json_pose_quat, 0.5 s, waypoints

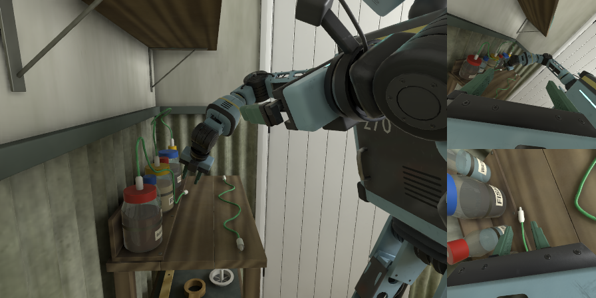R 532 -441 84, 24 -49 -84, -89 24 -39, 38. L 409 144 398, 18 -98 -7, -88 -19 43, 110. Base. Camera 548 502 399, -15 -97 -21, -99 15 0
{"right": {"position": [0.532, -0.441, 0.084], "rotation": [0.044, 0.549, -0.787, 0.279], "gripper": 0.038}, "left": {"position": [0.409, 0.144, 0.398], "rotation": [0.542, 0.651, -0.333, 0.413], "gripper": 0.110}, "base": [0.000, 0.000, 0.000]}

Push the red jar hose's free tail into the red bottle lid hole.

{"right": {"position": [0.536, -0.452, 0.065], "rotation": [0.025, 0.548, -0.783, 0.292]}, "left": {"position": [0.410, 0.145, 0.398]}}
